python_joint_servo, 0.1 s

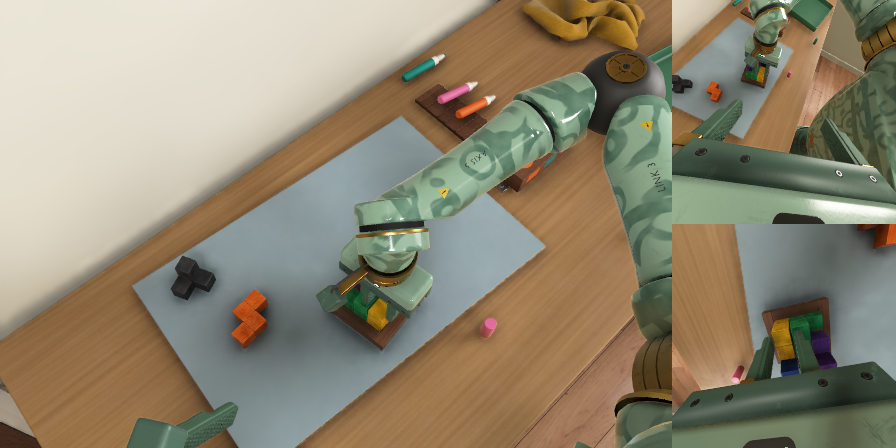R joints 110 58 -110 126 -120 93 -45, 406 -246 89, 1 0 -100, 99 -10 1, 29. L joints 84 29 -39 122 -105 104 -30, 357 20 347, -12 -73 -67, -99 7 11, 110. Torso joints 278. Base. Camera 266 57 848, 30 -42 -86, -83 -55 -2
right.servo_j([1.921, 1.020, -1.919, 2.199, -2.099, 1.616, -0.785])
right.gripper.move(0.029)
left.servo_j([1.471, 0.505, -0.677, 2.131, -1.826, 1.817, -0.524])
left.gripper.move(0.110)
torso.move(0.278)
base.move(0.000, 0.000, 0.000)

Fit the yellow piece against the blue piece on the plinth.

right.servo_j([1.921, 1.020, -1.918, 2.198, -2.098, 1.617, -0.786])
